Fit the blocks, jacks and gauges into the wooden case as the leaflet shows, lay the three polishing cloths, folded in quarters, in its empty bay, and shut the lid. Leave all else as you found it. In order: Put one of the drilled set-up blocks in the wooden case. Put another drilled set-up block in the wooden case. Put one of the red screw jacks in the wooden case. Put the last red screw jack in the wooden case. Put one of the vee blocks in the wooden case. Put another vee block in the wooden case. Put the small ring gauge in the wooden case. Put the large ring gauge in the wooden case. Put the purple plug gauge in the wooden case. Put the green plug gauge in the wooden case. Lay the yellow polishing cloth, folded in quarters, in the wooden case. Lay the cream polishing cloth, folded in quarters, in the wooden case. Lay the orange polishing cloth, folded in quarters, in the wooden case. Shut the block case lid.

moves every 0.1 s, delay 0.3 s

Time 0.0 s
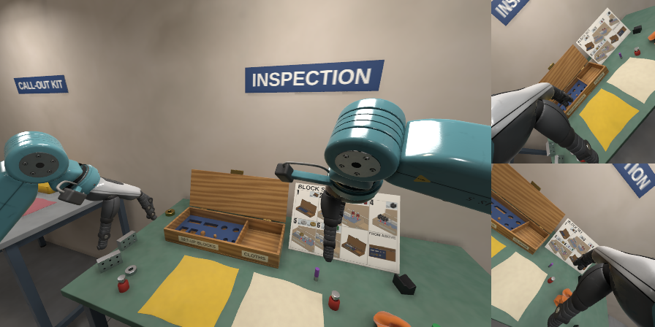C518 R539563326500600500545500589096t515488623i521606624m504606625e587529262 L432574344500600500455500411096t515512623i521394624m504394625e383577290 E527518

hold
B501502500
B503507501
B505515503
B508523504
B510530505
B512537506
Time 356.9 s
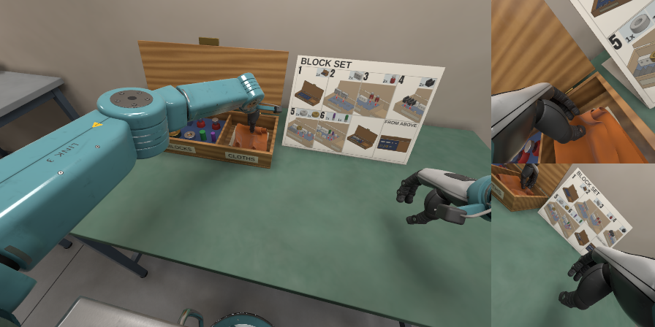C548 R584594297500600500522500598034t515522624i521571625m504572625e633543222 L505612391500600503496503400022t515472624i521435625m504435625e454551313 E512548

L501485499
L500484499
L499486499
L499491499
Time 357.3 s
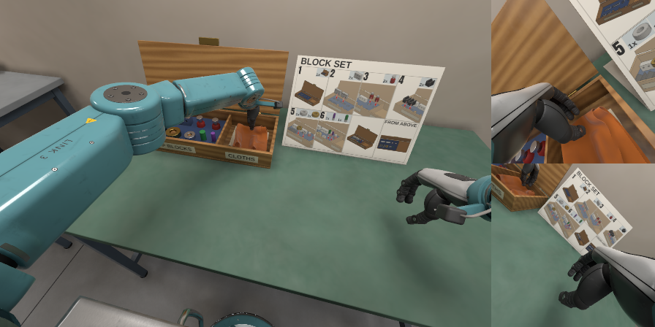C548 R584594297500600500522500598034t515522624i521571625m504572625e633543222 L505607392500600503496503400022t515472624i521435625m504435625e453548314 E512548

hold
hold
hold
L502501499
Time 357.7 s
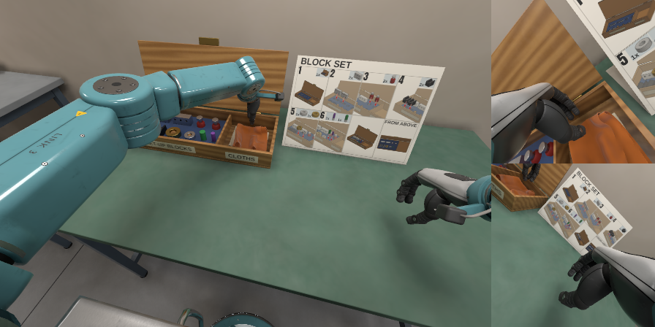C548 R584594297500600500522500598034t515522624i521571625m504572625e633543222 L505602391500600503496503400022t515472624i521435625m504435625e451546314 E512548

L503502497500501500500
L504503494500502500500
L504503492500503500500e494497501
L506504490500504500500e495497501
L508505489500504500500
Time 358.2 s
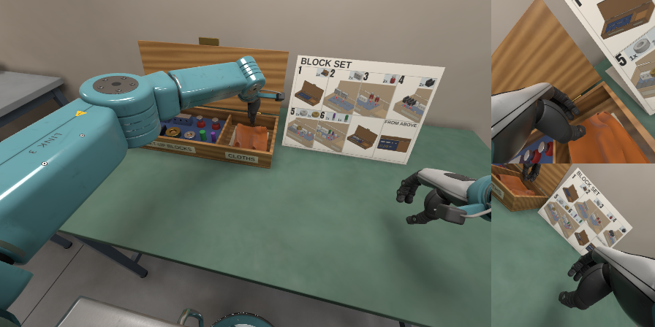C548 R584594297500600500522500598034t515522624i521571625m504572625e632543222 L506603390500600503495503400022t515472624i521435625m504435625e451547314 E512548

L508507488500504500500
L508507488500504500500
L507508490500504500500
L506510491500504500500
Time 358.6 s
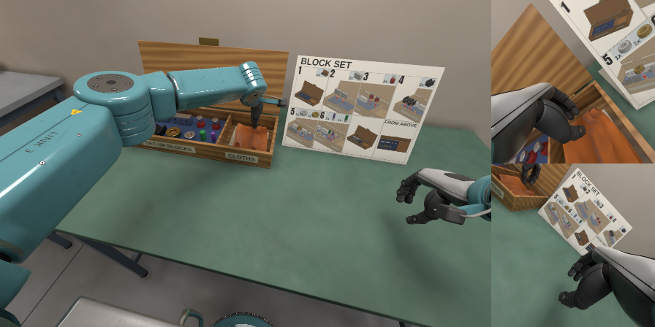C548 R584594297500600500522500598034t515522624i521571625m504572625e633543222 L509605386500600504490504401022t515472624i521435625m504435625e449546314 E512548

L505510494500504500500
L503509497
L502507498500501500500
L501504499500501500500
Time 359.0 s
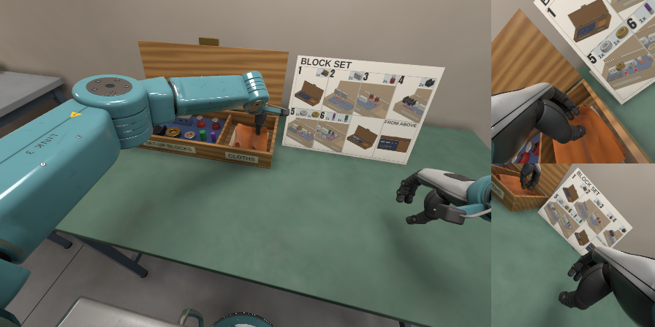C548 R584595297500600500522500598034t515522624i521571625m504572625e633543222 L511609382500600504484504401022t515472624i521435625m504435625e448548314 E512548

L501502499
hold
L500500500
hold
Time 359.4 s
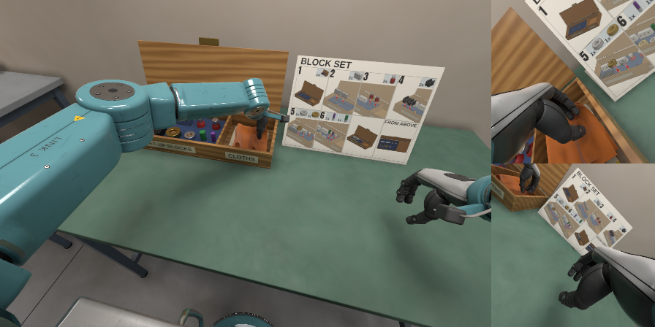C548 R584595297500600500522500598034t515522624i521571625m504572625e633543222 L512611381500600504482504402022t515472624i521435625m504435625e448549314 E512548

hold
L500500501
L500500502
L501501503
L501501505
L501501505
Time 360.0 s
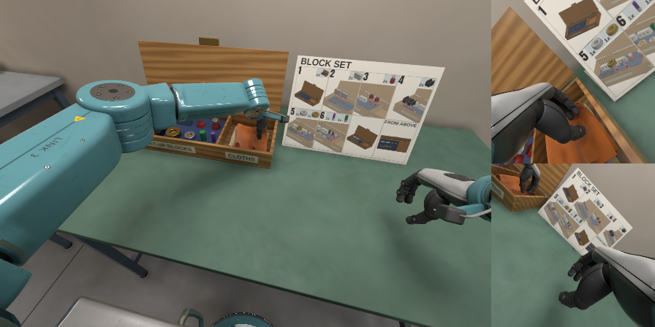C548 R584595297500600500522500598034t515522624i521571625m504572625e633543222 L512611381501600504482504402022t515472624i521435625m504435625e448549314 E512548

L501500506
L501501506
L501501506
L501502505
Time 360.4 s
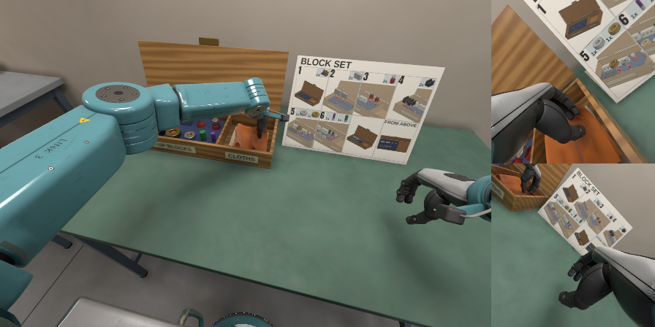C548 R584595297500600500522500598034t515522624i521571625m504572625e633543222 L513611383500600504482504402022t515472624i521435625m504435625e450550314 E512548

L501502505
L501502505
L501502506
L501503506
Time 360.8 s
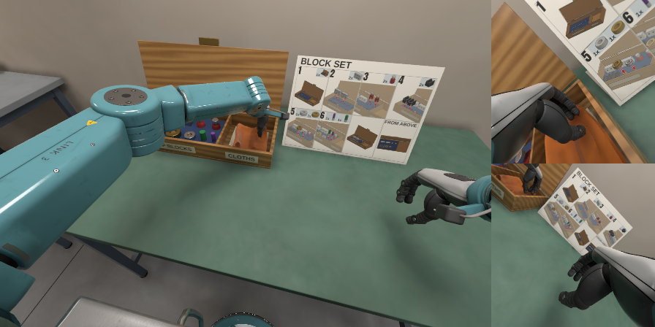C548 R584595297500600500522500598034t515522624i521571625m504572625e633543222 L513612386501600504482504402022t515472624i521435625m504435625e453551313 E512548

L501503505
L501502505500500500500
L501502505
L501502504
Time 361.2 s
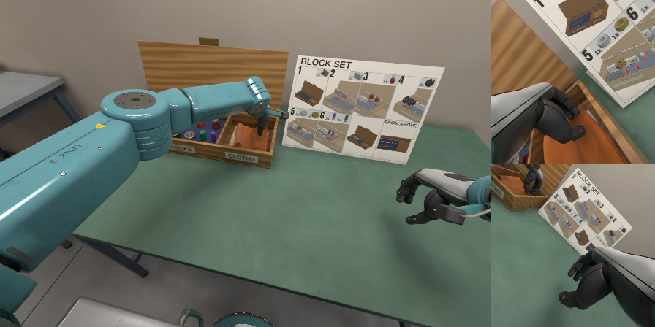C548 R584595297500600500522500598034t515522624i521571625m504572625e633543222 L514613388501600504482504402022t515472624i521435625m504435625e456553312 E512548

L501502502
L500501502
hold
hold
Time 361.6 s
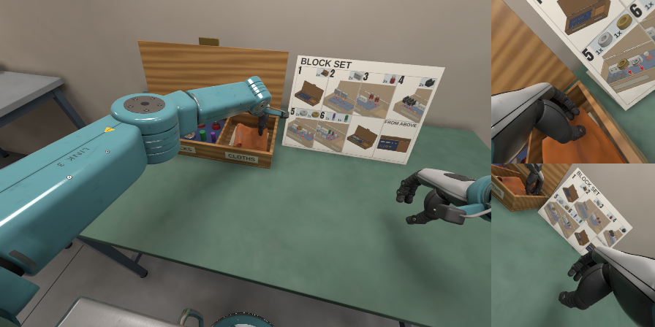C548 R584595297500600500522500598034t515522624i521571625m504572625e632543222 L514614390501600503482503402022t515472624i521435625m504435625e460553312 E512548

L501496499t500501500i500499500m500499500
L500491499t500507500i500493500m500493500
L499485499
L498480498
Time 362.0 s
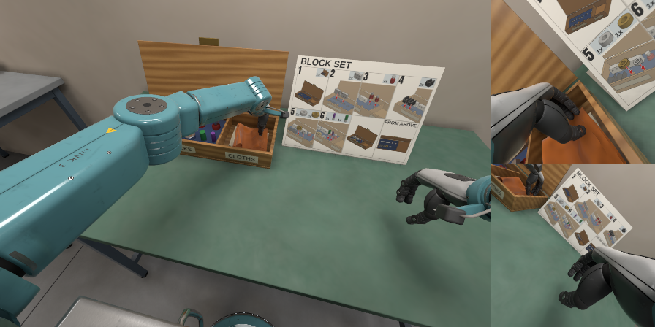C548 R584595297500600500522500598034t515522624i521571625m504572625e633543222 L514614390501600503482503402023t515472624i521435625m504435625e460553311 E512548

L495473497502500500500e481481506
L492470495504500499500e473478507
L489469494504500499500
L489469495504500499500
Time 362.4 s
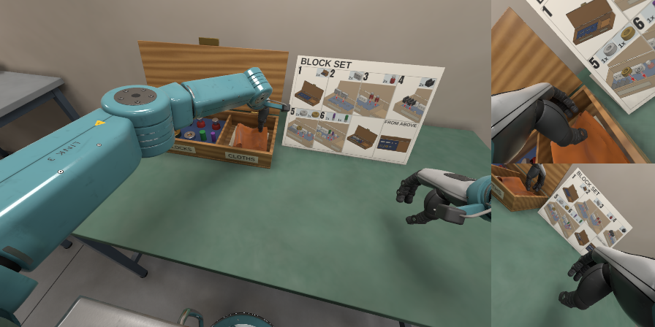C548 R584594297500600500522500598034t515522624i521571625m504572625e632543222 L513605389501600505482505402036t515478624i521428625m504428625e455548313 E512548

L488469498505500499500
L487469500505500499500
L485470504506501499500
L484472506506501499500
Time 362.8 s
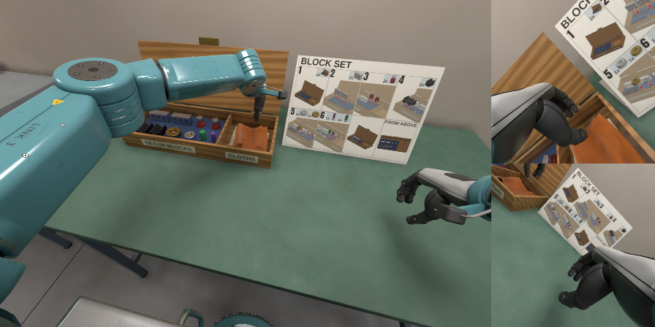C548 R584594297500600500521500598034t515522624i521571625m504572625e633543222 L508592387502599512482512402036t515479624i521428625m504428625e443540315 E512548

L483472508506501499500e482486498
L484472508506501499500e483486497
L484472509507501498500e483488497
L484473509507501498500
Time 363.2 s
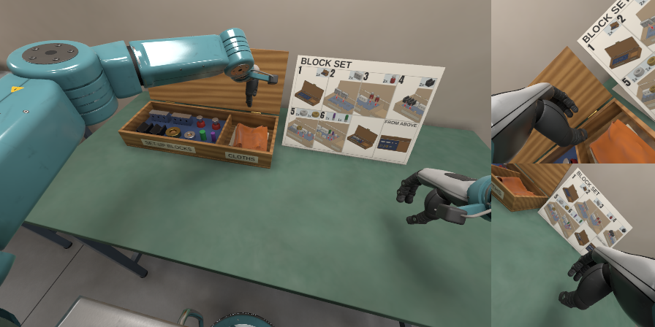C548 R584594297500600500522500598034t515522624i521571625m504572625e633543222 L502579390504598521481521404036t515479624i521428625m504428625e435534314 E512548

L483474510506501499500
L483474511506501499500
L483475514506500499500
L484476517506500499500
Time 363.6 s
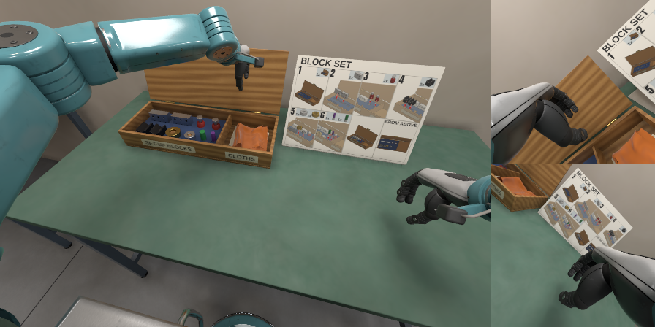C548 R584594297500600500521500598034t515522624i521571625m504572625e633543222 L495567394507595531480531407036t515479624i521428625m504428625e428530313 E512548

L484479520505500499500
L484482521505500499500
L485483523505500499500
L485484524505500499500
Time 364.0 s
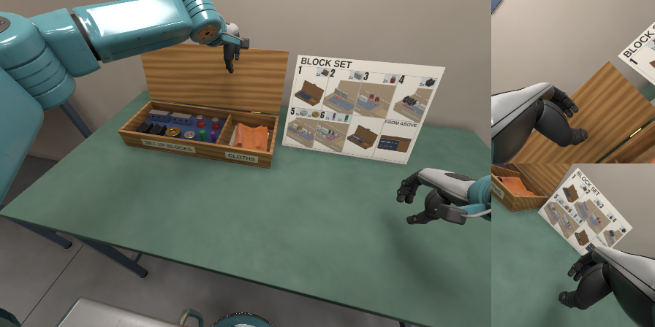C548 R584594297500600500522500598034t515522624i521571625m504572625e633543222 L488557402508592538480539410036t515479624i521428625m504428625e425528312 E512548

L485484525505500499500
L485485525505500499500
L488487521504500499500
L490490516503500499500
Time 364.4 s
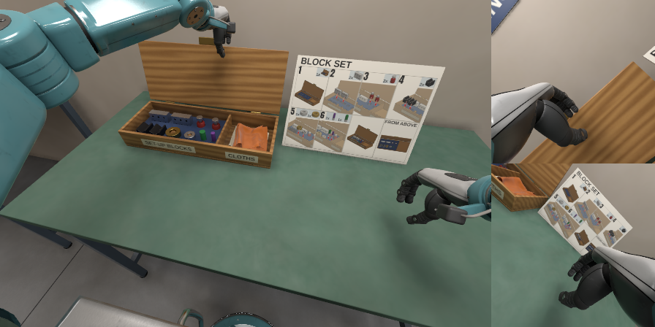C548 R584594297500600500522500598034t515522624i521571625m504572625e633543222 L481550412509589544481545413036t515479624i521428625m504428625e427528312 E512548

L494493511
L496496507
L498498503501500500500
L499499501
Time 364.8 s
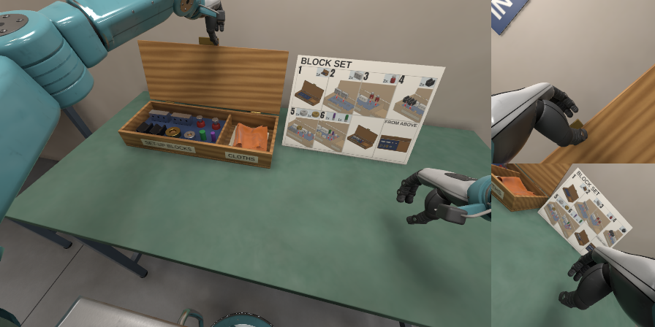C548 R584594297500600500522500598034t515522624i521571625m504572625e633543222 L477545419511587548481549415036t515479624i521428625m504428625e432528313 E512548

hold
hold
B501501500
B507507500
B517517499
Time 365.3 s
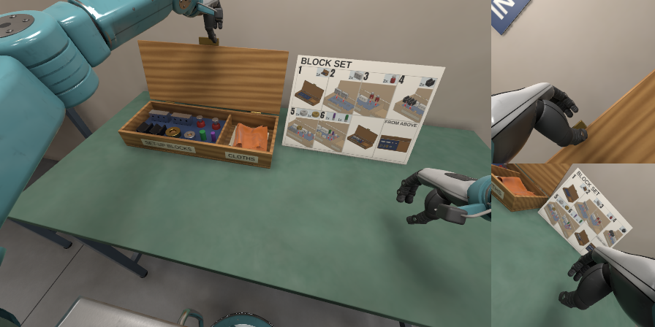C548 R584594297500600500521500598034t515522624i521571625m504572625e633543222 L477545420511587549481550415036t515479624i521428625m504428625e433528313 E512548

B526524499
B527525499
B519519499
hold
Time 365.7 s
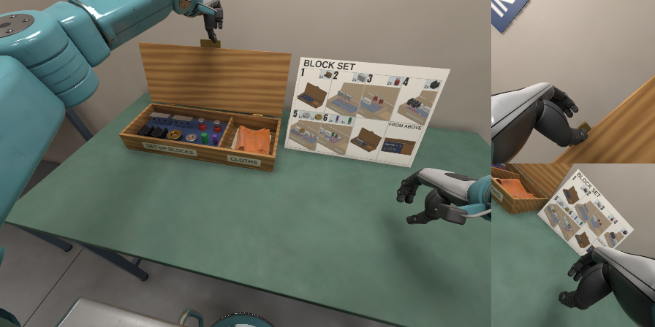C548 R584594297500600500522500598034t515522624i521571625m504572625e633543222 L477544420511587549481550415036t515479624i521428625m504428625e433528314 E512548

hold
hold
hold
hold
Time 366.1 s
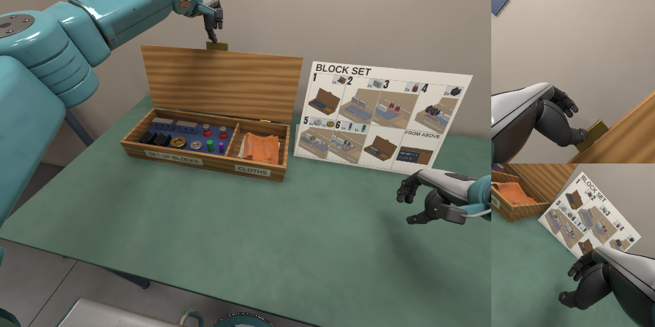C548 R584594297500600500522500598034t515522624i521571625m504572625e633543222 L477545420511587549481550415036t515479624i521428625m504428625e433528313 E512548

hold
hold
hold
hold
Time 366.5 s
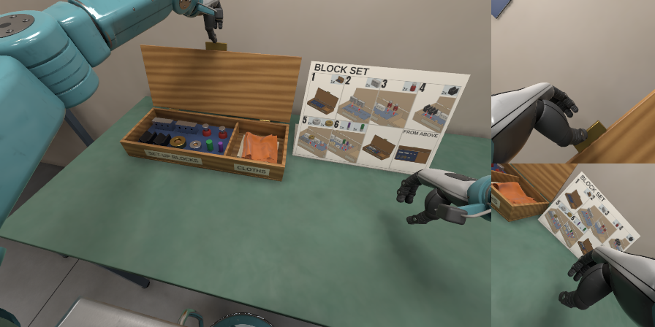C548 R584594297500600500522500598034t515522624i521571625m504572625e633543222 L477545420511587549481550415036t515479624i521428625m504428625e433528313 E512548

hold
L500501499
L500503499
L499505500
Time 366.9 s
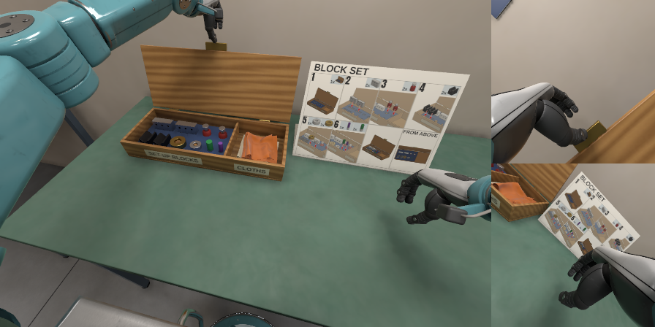C548 R584594297500600500522500598034t515522624i521571625m504572625e633543222 L477545420511587549481550415036t515479624i521428625m504428625e433528313 E512548

L499506500
L499506499
L500506499
L500506499
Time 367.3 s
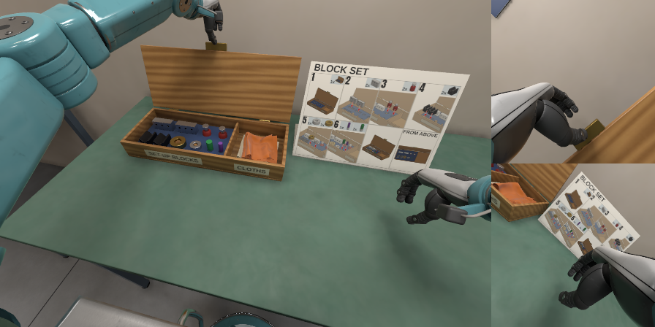C548 R584594297500600500522500598034t515522624i521571625m504572625e633543222 L477546420511587549481550415036t515479624i521428625m504428625e432529313 E512548

L499506499
L499506499
L499506499
L500506499
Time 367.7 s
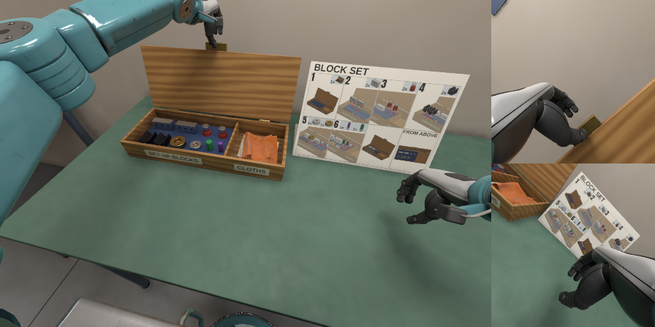C548 R584594297500600500522500598034t515522624i521571625m504572625e633543222 L476549419511587549481550415036t515479624i521428625m504428625e430530313 E512548

L500506498
L499506498
L499506499
L500505499
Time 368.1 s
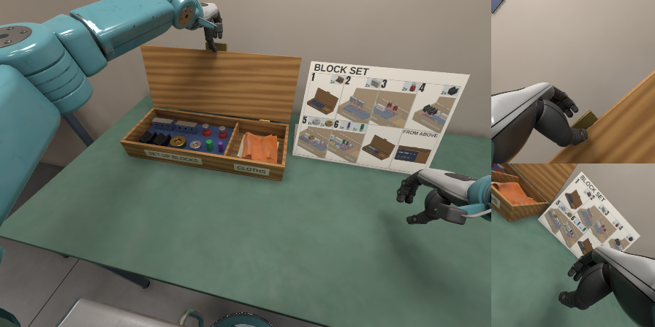C548 R584594297500600500522500598034t515522624i521571625m504572625e633543222 L476551419511587549481550415036t515479624i521428625m504428625e429531313 E512548

L500505499
L499506498
L499506498
L500506499
